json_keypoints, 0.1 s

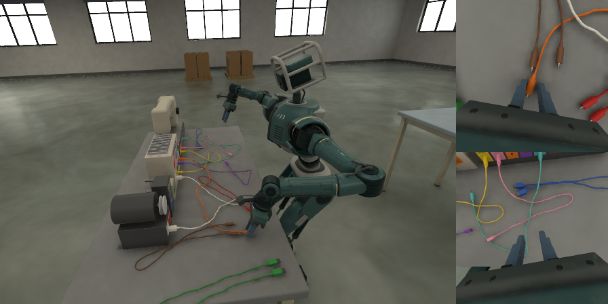R 356 -370 172, 37 7 -93, 17 -99 0, 29. L 350 459 16, 34 -4 -94, -15 -99 -1, 23. Base. Camera 481 1107 672, -9 -89 -45, -99 11 -3
{"right": {"points": [311.6, -378.3, 283.3, 352.0, -346.0, 172.2, 360.3, -394.8, 172.1]}, "left": {"points": [309.4, 464.6, 129.1, 346.7, 437.8, 16.2, 353.4, 480.7, 16.5]}, "base": [0.0, 0.0, 0.000]}

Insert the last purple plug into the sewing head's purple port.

{"right": {"points": [313.1, -377.0, 279.8, 353.5, -344.7, 168.7, 361.8, -393.4, 168.6]}, "left": {"points": [308.0, 464.0, 136.8, 345.3, 437.1, 23.8, 351.9, 480.1, 24.2]}, "base": [0.3, -0.1, 0.000]}
